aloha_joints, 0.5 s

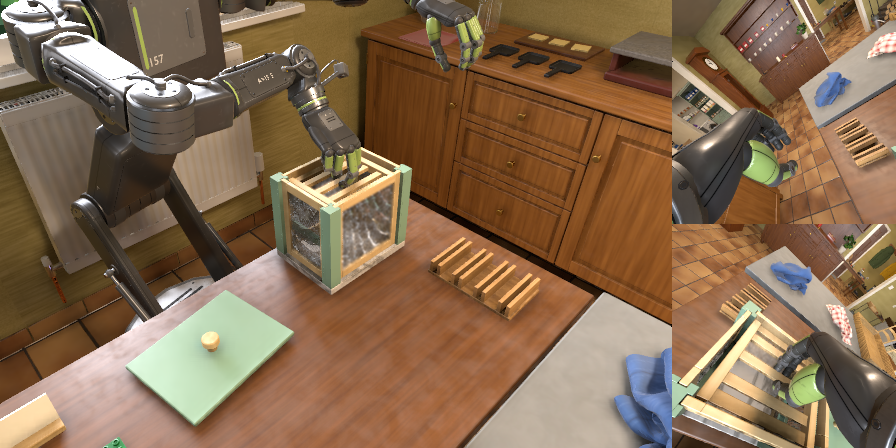R joints 80 8 -92 99 43 -97 102, 476 43 189, 2 -1 -100, 98 -21 2, 9, tips 16 33 124, 24 57 125, 6 58 125, -10 43 56, -22 42 51. L joints 74 63 -59 107 57 -59 35, 582 284 362, 34 -6 -94, -93 16 -34, 24, tips 16 -27 124, 21 -66 125, 4 -66 125, -13 -67 122, -28 -69 109. Torso joints 454. Base. Camera 947 -663 720, -45 66 -60, 83 56 -1
[1.299, 1.098, -1.026, 1.859, 1.001, -1.038, 0.614, 0.25, 0.016, -0.027, 0.124, 0.021, -0.066, 0.125, 0.004, -0.066, 0.125, -0.013, -0.067, 0.122, -0.028, -0.069, 0.109, 1.403, 0.137, -1.614, 1.728, 0.747, -1.689, 1.778, 0.10, 0.016, 0.033, 0.124, 0.024, 0.057, 0.125, 0.006, 0.058, 0.125, -0.010, 0.043, 0.056, -0.022, 0.042, 0.051, 0.454, 0.000, 0.000, 0.000]

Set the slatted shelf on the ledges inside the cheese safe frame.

[1.295, 1.099, -1.027, 1.860, 0.998, -1.034, 0.616, 0.25, 0.015, -0.027, 0.124, 0.022, -0.066, 0.125, 0.004, -0.066, 0.125, -0.013, -0.067, 0.122, -0.027, -0.069, 0.109, 1.307, 0.125, -1.716, 1.659, 0.643, -1.587, 1.827, 0.00, 0.017, 0.046, 0.120, 0.022, 0.050, 0.123, 0.006, 0.052, 0.122, -0.011, 0.043, 0.056, -0.022, 0.042, 0.051, 0.455, 0.000, 0.000, 0.000]
